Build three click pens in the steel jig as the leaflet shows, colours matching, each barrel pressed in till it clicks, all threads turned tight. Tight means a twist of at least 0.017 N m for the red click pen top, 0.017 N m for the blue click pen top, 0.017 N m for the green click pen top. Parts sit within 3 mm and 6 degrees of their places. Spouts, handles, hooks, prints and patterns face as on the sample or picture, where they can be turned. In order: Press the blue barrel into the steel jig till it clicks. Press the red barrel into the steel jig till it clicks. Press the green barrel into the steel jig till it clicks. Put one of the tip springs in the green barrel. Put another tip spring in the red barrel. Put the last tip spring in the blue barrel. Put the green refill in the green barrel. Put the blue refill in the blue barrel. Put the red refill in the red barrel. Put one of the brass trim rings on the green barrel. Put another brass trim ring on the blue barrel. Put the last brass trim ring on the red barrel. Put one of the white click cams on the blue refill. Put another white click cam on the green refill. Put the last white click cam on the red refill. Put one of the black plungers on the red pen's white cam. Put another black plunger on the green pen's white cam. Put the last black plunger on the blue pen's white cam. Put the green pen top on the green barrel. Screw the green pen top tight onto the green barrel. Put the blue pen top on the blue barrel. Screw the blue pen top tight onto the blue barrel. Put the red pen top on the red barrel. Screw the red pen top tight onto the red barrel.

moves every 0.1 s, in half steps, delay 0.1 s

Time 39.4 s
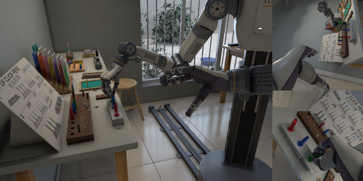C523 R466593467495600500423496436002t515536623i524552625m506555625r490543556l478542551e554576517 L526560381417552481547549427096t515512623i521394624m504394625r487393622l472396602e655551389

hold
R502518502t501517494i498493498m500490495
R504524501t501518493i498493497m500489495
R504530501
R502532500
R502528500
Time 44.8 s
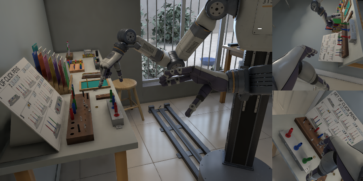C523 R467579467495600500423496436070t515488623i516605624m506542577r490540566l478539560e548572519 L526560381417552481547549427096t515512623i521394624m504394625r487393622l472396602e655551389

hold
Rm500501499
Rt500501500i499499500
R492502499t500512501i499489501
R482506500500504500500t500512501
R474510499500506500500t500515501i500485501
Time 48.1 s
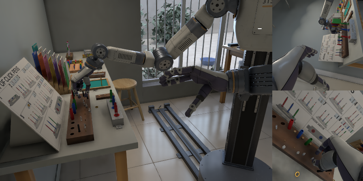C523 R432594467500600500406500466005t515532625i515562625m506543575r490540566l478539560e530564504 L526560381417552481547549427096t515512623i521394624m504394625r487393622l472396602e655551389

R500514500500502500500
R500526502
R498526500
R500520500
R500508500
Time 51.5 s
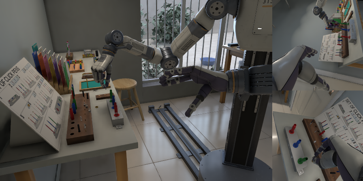C523 R463582467500600500445500416000t515537625i516556626m506543575r490540567l479539559e541568518 L526560381417552481547549427096t515512623i521394624m504394625r487393622l472396602e655551389

hold
hold
R500500500
hold
R500500500498500500500
R498504502496500499500
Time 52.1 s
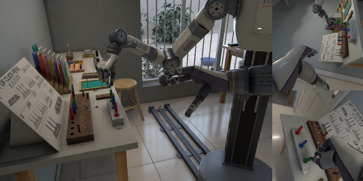C523 R466582467500600500446500416000t515537625i516556626m506543575r490540567l479539559e543569519 L526560381417552481547549427096t515512623i521394624m504394625r487393622l472396602e655551389

R499508504492500499500
R498510502494500499500
R500512500
R500512500
R500514500
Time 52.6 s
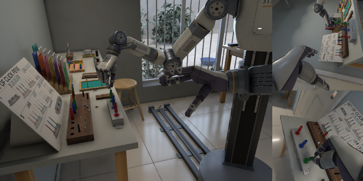C523 R466583467501600496446497416000t515537625i516556626m506543575r490540567l479539559e544570519 L526560381417552481547549427096t515512623i521394624m504394625r487393622l472396602e655551389

hold
R500504500
hold
hold
Rt500495500i499505500
hold
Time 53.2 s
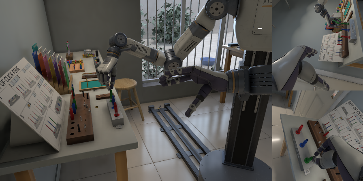C523 R466585467501600496446497416000t515537625i516557626m506543575r490540567l479539559e545570519 L526560381417552481547549427096t515512623i521394624m504394625r487393622l472396602e655551389

hold
hold
Ri500501500
hold
R495488495
R490468485
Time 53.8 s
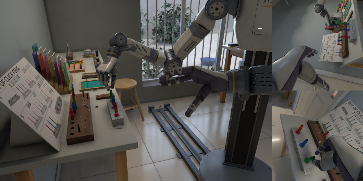C523 R466585467501600496446497416005t515532625i516561625m506544575r490540567l479539559e544570519 L526560381417552481547549427096t515512623i521394624m504394625r487393622l472396602e655551389

R477462463502502502500
R462476436504506503500
R447492418505508505500
R442498411505508507500
R442500411505508507500
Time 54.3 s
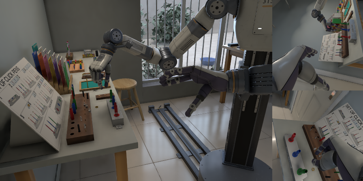C523 R459580456499600499444498417005t515532625i516561625m506544575r490540567l479539559e535566513 L526560381417552480547549427096t515512623i521394624m504394625r487393622l472396602e655551389

R444498410507508507500
R444502410507510507500
R444506410507510509500
R454526425505508507500
R467552446505506505500
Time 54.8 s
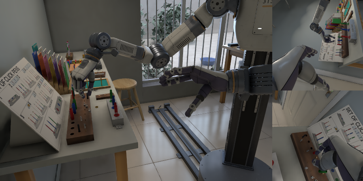C523 R443580432493600506437500422005t515532625i516561625m506544575r490540567l479539559e522557494 L526560381417552480547549427096t515512623i521394624m504394625r487393622l472396602e655551389

R484570470502504504500
R494568487501502504500
R500548498
R500526500
R500506500
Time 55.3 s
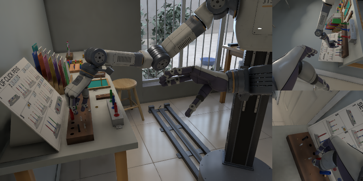C523 R440594427491599508435500424005t515532625i516561625m506544575r490540567l479539559e523559490 L526560381417552481547549427096t515512623i521394624m504394625r487393622l472396602e655551389

hold
hold
R500514500
R500526500
R500528500
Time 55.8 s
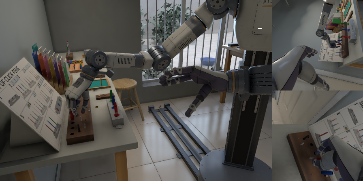C523 R440597427491599507435500424005t515532625i516561625m506544575r490540567l479539559e524560489 L526560381417552481547549427096t515512623i521394624m504394625r487393622l472396602e655551389

R500520500
hold
hold
R500500500
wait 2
Rt500505500i500495500
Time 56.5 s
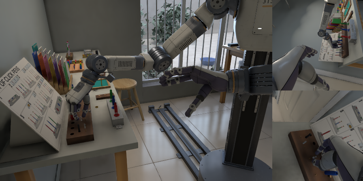C523 R440599426491599507435500424005t515532625i516561625m506544575r490540567l479539559e524560489 L526560381417552481547549427096t515512623i521394624m504394625r487393622l472396602e655551389

hold
Rt500502499i500498499
Rt500506498i501495498m500500498r500500498l500500499
R500488500t500500499i500501500m500500499r500500499l500500501
R502468500t500504500i500497500m500500498r500500499l500500499
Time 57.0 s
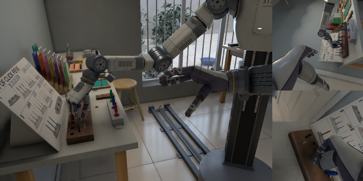C523 R440599426491599507435500424000t515538624i516556625m506544574r490540565l479539559e524560489 L526560381417552481547549427096t515512623i521394624m504394625r487393622l472396602e655551389

R519448504500496500500m500500497r500501498l500501498e502502512
R545438508500492500500r500500497l500500497
R574444515502490500500t500503499i500496499m500500497r500500497
R595458518502488500500t500504499m500500497r500500497l500500498
R607472520500486498500t500503499m500500498r500501498
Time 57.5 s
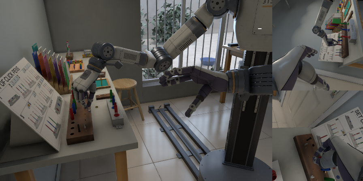C523 R453586429489599508440500420000t515538624i516555625m506544570r490540562l479539556e528563497 L526560381417552481547549427096t515512623i521394624m504394625r487393622l472396602e655551389

R607480518500488498500i500498499
R595484516500490498500t500502499m500500501
R580486514i500499500r500500501l501500501
R554492509i500497499
R525496505t501504499
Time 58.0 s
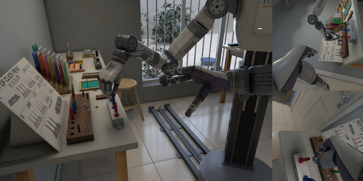C523 R473582433489599506446499416000t515538624i516556625m507544570r490541561l479540556e536569507 L526560381417552481547549427096t515512623i521394624m504394625r487393622l472396602e655551389

R506500501i501496499m500500499
Rr500500499l500500499
hold
R500502500500498500500
R500504502492498503500t500502499i500497499
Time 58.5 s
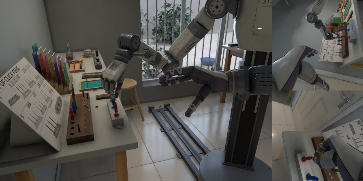C523 R475582433490599506446500416000t515539624i517555625m507544569r490541561l479540555e538569508 L526560381417552481547549427096t515512623i521394624m504394625r487393622l472396602e655551389

R501510504485500506500i500498499
R501512504t500501500m500500501r500500501l500500501
R500512502494500503500t500503499
R498514500t501504499i501497499
R498516500i500497499m500500499r499500500
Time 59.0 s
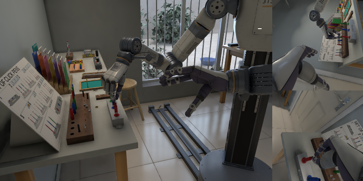C523 R475584433487599499447492416000t515538624i516555625m507544570r490541562l479540556e543572510 L526560381417552481547549427096t515512623i521394624m504394625r487393622l472396602e655551389

Rr499500499l500500499
R500502500
hold
hold
Rt500502500i500498500
Rt499500500i500499500
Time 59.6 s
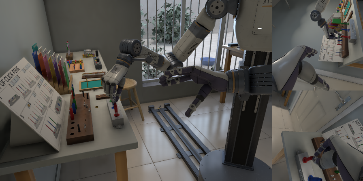C523 R475585433487599499447492416000t515538624i516555625m507544569r490541561l478540555e543573510 L526560381417552481547549427096t515512623i521394624m504394625r487393622l472396602e655551389

Rt500498500i500502500
Rt500496500i499504500
Rt501496500
Rt500497500i499504500m500500501r500500501l500500501
Rt500498500m500500502r500500502l500500502
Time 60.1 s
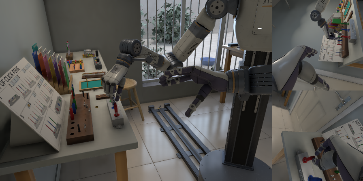C523 R475585433487599499447492416002t515534624i516559625m507544569r490541561l478540556e543573510 L526560381417552481547549427096t515512623i521394624m504394625r487393622l472396602e655551389

Rt500498500i500502500m500499503
Rm500499503r500500502l501500502
Ri500501500m500500502r500500502l501500502
R496484497500504500500m500500502r500500502
R489456491500510498500r500500502
R471446478499518496500l500500501
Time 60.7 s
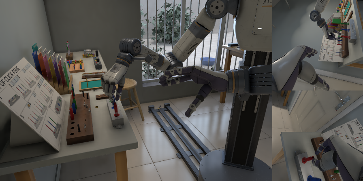C523 R474582433487599499444492417005t515532624i516561625m507543573r490541565l479539559e541572508 L526560381417552481547549427096t515512623i521394624m504394625r487393622l472396602e655551389

R449460464499526494500
R436480454501532494500
R436494454501532494500
R438500456499534494500
R440500457497534494500
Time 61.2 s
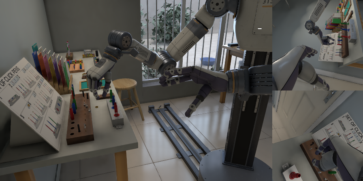C523 R460576423493600502425496434005t515532624i516562625m507543574r490541566l478539560e530566493 L526560381417552480547549427096t515512623i521394624m504394625r487393622l472396602e655551389

R440504459497534494500
R440516459497534494500
R451538466498532496500
R469564478498532496500
R487578490498526496500
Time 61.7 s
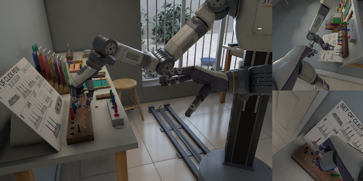C523 R447583414499600501409499459005t515532624i516562625m507543574r490541566l478539560e527561478 L526560381417552481547549427096t515512623i521394624m504394625r487393622l472396602e655551389

R498576496498516498500
R500554500500508500500
R500528500
hold
hold
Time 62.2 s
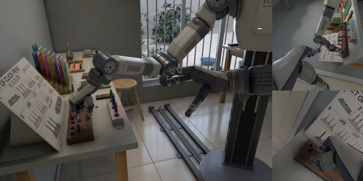C523 R447595413500600501406500466005t515532624i516562625m507543574r490541566l478539560e529564476 L526560381417552481547549427096t515512623i521394624m504394625r487393622l472396602e655551389

hold
R500512500
R500524500498500500500
R500528500
R500520500
hold
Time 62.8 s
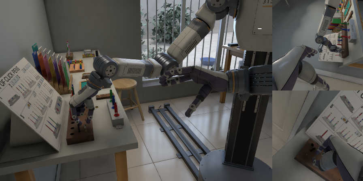C523 R447598413500600500406500466005t515532624i516562625m507543574r490541566l478539560e530565476 L526560381417552481547549427096t515512623i521394624m504394625r487393622l472396602e655551389

R500504500
hold
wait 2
Rt500504500i501495500
hold
Rt499504500i500495500
